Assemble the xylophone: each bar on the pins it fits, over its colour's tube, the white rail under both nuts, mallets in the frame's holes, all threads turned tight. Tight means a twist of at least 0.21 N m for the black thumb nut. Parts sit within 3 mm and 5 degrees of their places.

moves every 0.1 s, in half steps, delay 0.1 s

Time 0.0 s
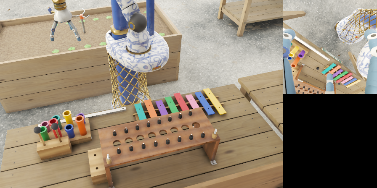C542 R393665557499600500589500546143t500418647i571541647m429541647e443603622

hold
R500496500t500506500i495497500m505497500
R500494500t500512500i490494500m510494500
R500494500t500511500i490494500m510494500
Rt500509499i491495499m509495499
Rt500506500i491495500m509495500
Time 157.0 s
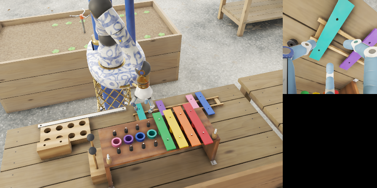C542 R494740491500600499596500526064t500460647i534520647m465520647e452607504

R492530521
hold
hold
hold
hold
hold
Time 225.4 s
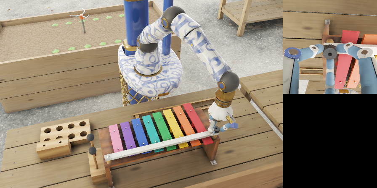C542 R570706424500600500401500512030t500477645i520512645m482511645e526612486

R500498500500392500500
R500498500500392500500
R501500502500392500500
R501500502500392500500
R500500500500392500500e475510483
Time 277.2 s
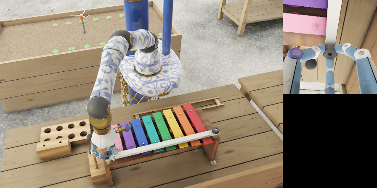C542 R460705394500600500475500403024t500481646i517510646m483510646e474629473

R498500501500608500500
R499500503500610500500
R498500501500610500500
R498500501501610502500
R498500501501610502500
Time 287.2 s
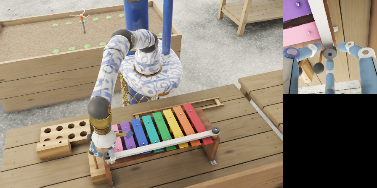C542 R460705394499600500462500408039t500473646i524514647m476514647e475628473

R500500500500390500500
R501500502500390500500
R500500500500390500500
R500500500500390500500
R500500500500390500500
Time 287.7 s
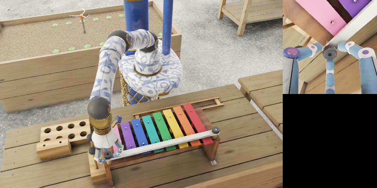C542 R460706394500600500557500418039t500473646i524514647m476514647e471629473

R500500500500390500500
R500500500500390500500
R500500500500390500500
R500498500500390500500e481512502
R500498500500388500500
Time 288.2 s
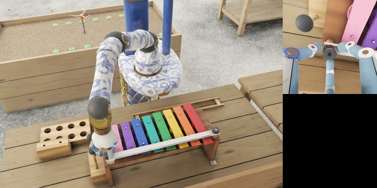C542 R460706394500600500600500503039t500473646i524514647m476514647e468631474

R500500500500390500500
R501500502500390500500
R500500500500396500500t500502500i497498500m502498500
R500500500500432500500t500508500i493496500m507495500
R500500500500472500500t500501500i498498499m502498499
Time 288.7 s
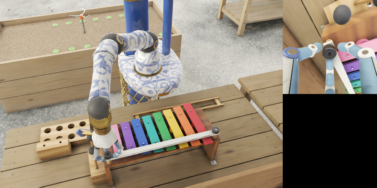C542 R460706394500600500555500583037t500474646i522513647m477513647e464633475

Rt500506498i491495496m509495496
Rt500499500i496498500m503498500
Ri501501501m499501501
R500500500t500505499i495497498m506497498
R500502500500508500500t500511496i487492493m513493493
R500500500500544500500t500514494i482490490m518490490
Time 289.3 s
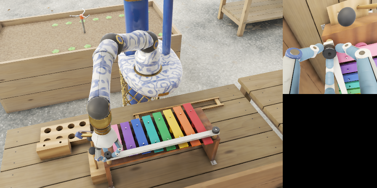C542 R460706394500600500550500586028t500477646i518511646m481510646e464634475

R500500500500584500500t500513494
R500500500500604500500m515490491
R500498500500608500500i483492491e508494499
R500498500500610500500
R500498500500610500500
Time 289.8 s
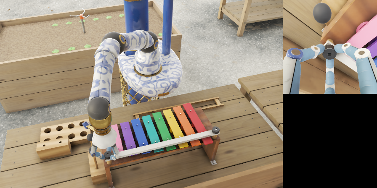C542 R460706394500600500594500534024t500479646i517509645m483510645e466632475

R501498502500608500500
R499498503500608500500
R499498503500610500500
R501498502500610500500
R501498502500608500500
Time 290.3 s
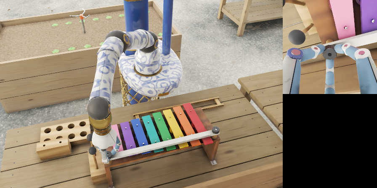C542 R460706394500600500580500440024t500480646i517510645m483510645e470630474

R501498502500608500500
R501498502502608499500
R499498503502610499500e509500496
R501498502500610500500
R501498502500608500500
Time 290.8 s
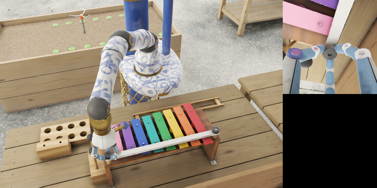C542 R460706394500600501494501400024t500480645i517510645m483510645e474629473

R501498502500608500500
R501498502500610500500
R501498502501610502500
R501498502500608500500i483493491
R501498502500608500500
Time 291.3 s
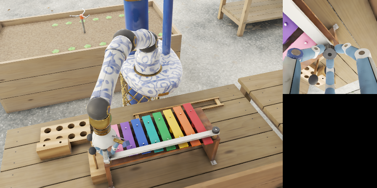C542 R460706394500600500413500450024t500480646i517510645m483510645e478628472

R501498502500608500500
R501498502501608502500
R501498502500610500500e510500498
R500498500500610500500
R500498500500608500500
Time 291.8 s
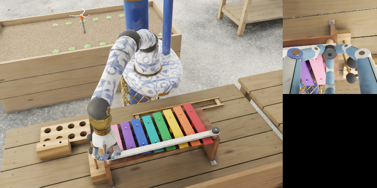C542 R460706394500600500410500544024t500480645i517510645m483510645e482628471

R501498502501608502500
R501498502500604500500t500509496i487494494m511492494
R500498500500574500500t500503498i495498498m504497498
R500498500500534500500t500499500i500501500m499500500
R500498500500472500500t500499500i501501500m499501500
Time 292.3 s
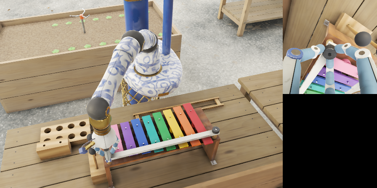C542 R460706394500600500478500598025t500479646i517510645m483510645e485628470

R500498500500420500500t500498500i501501500m499501500
R500498500500394500500t500498500i502501500m499501500
R501500502500390500500t500497500i503500500m498502500
R501500502500390500500t500498500m498501500
R500500500500390500500t500498500i502501500m498501500
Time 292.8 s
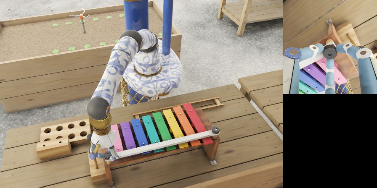C542 R460706394500600501425500566031t500476646i520512646m480512646e483628470

R500498500500390500500i502501500m498501500
R500500500500390500500t500499501m498501501
R500500500500390500500t500499501i502501501m498501501e476502506
R500500500500390500500
R500498500501390497500t500499500
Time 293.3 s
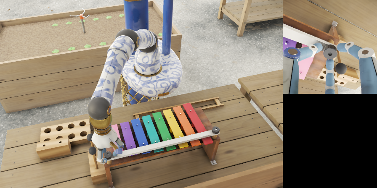C542 R460706394499600500404499472037t500474647i523513646m477513646e479628472

R500498500501390497500
R500500500500390500500
R500500500500390500500
R500500500500390500500
R500500500500390500500
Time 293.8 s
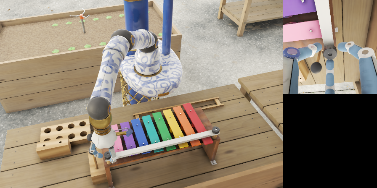C542 R460706394500600500471500404039t500473647i524514647m477514647e474629473

R501500502500390500500
R500500500500390500500
R500500500500390500500
R500500500500390500500
R500498500500390500500
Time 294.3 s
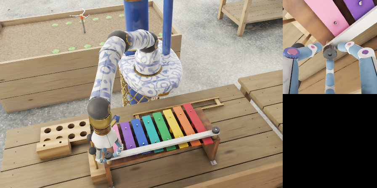C542 R460706394500600500565500424039t500473647i524514647m477514647e471630474

R500500500500390500500e479510503
R500500500500390500500
R500500500500390500500
R500498500500390500500
R500500500500390500500
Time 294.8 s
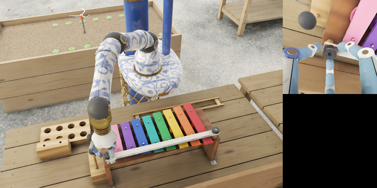C542 R460706394500600500599500514039t500473647i524514647m477514647e466632474

R500500500500390500500
R500500500500398500500t500503500i497498500m502498500
R500500500500434500500t500508500i495497500m504497500
R501500502500472500500t500510500
R503500501t500505500i495497500m505498500
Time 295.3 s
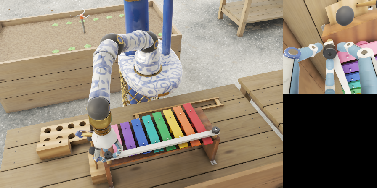C542 R460706394500600500553500585034t500476647i522512647m478512647e464634475

Rt500499500i495497500m505498500
Rt500499499i498499500m505498500
Rt500509497i493496496m506496497
R500500500500508500500t500514495i487493493m511493494
R500500500500544500500t500517493i482491490m515491491
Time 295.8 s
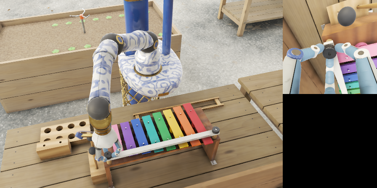C542 R460706394500600500551500586025t500479647i518510647m483510647e464634475

R500500500500584500500t500516493i482490490m516490491
R500500500500604500500t500517492i481490489m516490490e508494499
R500500500500608500500t500519491i479488487m519488488
R501500502500610500500t500520490i477487486m521487487
R501498502500610500500t500520490i477486485m521486486
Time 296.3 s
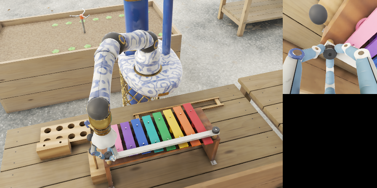C542 R460706394500600500597500524024t500480647i517510646m483510646e466632474

R501498502500608500500
R501498502500608500500
R501498502500610500500
R501498502500610500500e509498496
R500498500500608500500
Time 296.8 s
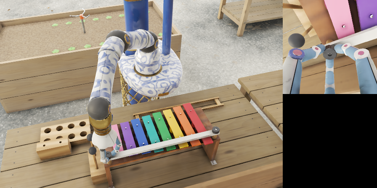C542 R460706394500600500574500432023t500480647i517510646m483510646e470630474

R500498500500608500500
R501498502500608500500
R501498502500610500500
R501498502500610500500
R500498500500608500500
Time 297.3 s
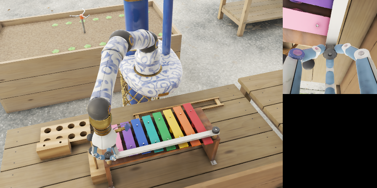C542 R460706394500600501484501401023t500481646i517510646m483510646e473629473

R500498500500608500500
R501498502500610500500
R501498502498610501500
R501498502498608501500
R501498502500608500500
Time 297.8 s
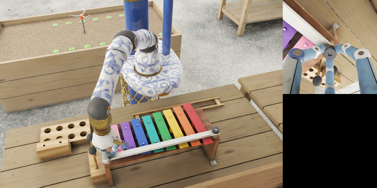C542 R460706394500600500409500459023t500481646i517510646m483510646e478628472

R500498500500608500500e509500496
R500498500500608500500
R499498503500610500500
R501498502501610502500i478485486m521485486
R500498500501608502500
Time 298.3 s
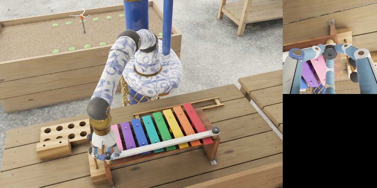C542 R460706394500600500415500553023t500481646i517510646m483510646e481628471

R500498500500608500500
R500498500500604500500t500515493i483489490m516489490
R501498502500574500500t500505498i494496497m506496497
R501498502501534502500t500499500i501500500m500501500
R500498500500472500500t500499500i501501500m499501500
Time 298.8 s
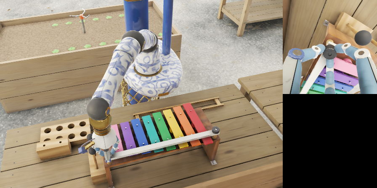C542 R460706394500600500480500598025t500480647i518510646m483510646e486628470

R500498500500420500500t500499500i501501500m498501500
R498498501500394500500t500498500i501501500m498501500
R499500503500390500500t500494500i505502500m496503500
R500500500500390500500t500494499m496503500
R500500500500390500500t500496499
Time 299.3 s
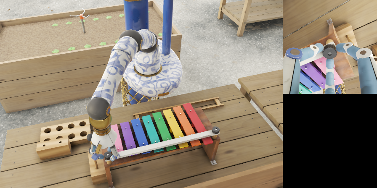C542 R460706394500600501419500558034t500475647i521512647m479512646e483628470

R500498500500390500500t500499500m498501500e476500506
R500498500500390500500
R500498500499390498500
R502500499499390498500
R500500500500390500500
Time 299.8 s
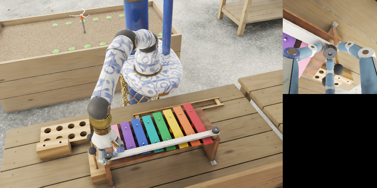C542 R460706394500600500407500463039t500472647i524513647m477514646e478628472

R500500500500390500500
R500500500502390499500
R500500500500390500500
R500500500500390500500
R501500502500390500500
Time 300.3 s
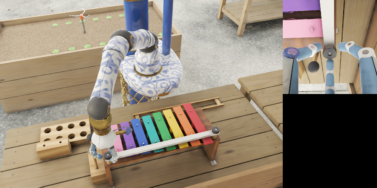C542 R460706394500600500481500402039t500472647i524513647m476514646e474629473

R500500500500390500500
R500500500500390500500
R500500500500390500500
R500500500500390500500e479508503
R500498500500390500500
